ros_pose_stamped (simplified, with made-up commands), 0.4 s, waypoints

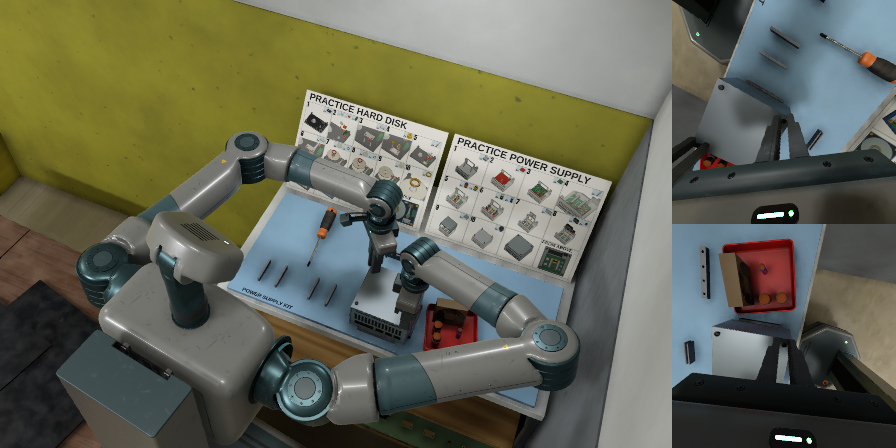R 456 -278 109, 0 0 -100, -99 -16 0, 16. L 558 -134 109, 0 0 -100, 69 72 0, 13. Base. Camera -365 -507 1496, 55 29 -78, 51 -86 4
right_pose: {position: {x: 0.4555, y: -0.2778, z: 0.1091}, orientation: {x: -0.761, y: 0.649, z: 0.000, w: 0.000}}
right_gripper: {position: 0.0161}
left_pose: {position: {x: 0.5576, y: -0.1340, z: 0.1090}, orientation: {x: -0.374, y: -0.927, z: -0.001, w: 0.001}}
left_gripper: {position: 0.0125}
base: {forward: 0.0000, left: 0.0000, turn_left: 0.000}

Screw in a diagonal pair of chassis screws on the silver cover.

right_pose: {position: {x: 0.4561, y: -0.2771, z: 0.1089}, orientation: {x: -0.972, y: 0.234, z: 0.001, w: 0.000}}
right_gripper: {position: 0.0227}
left_pose: {position: {x: 0.5578, y: -0.1338, z: 0.1079}, orientation: {x: 0.088, y: -0.996, z: 0.000, w: 0.001}}
left_gripper: {position: 0.0228}
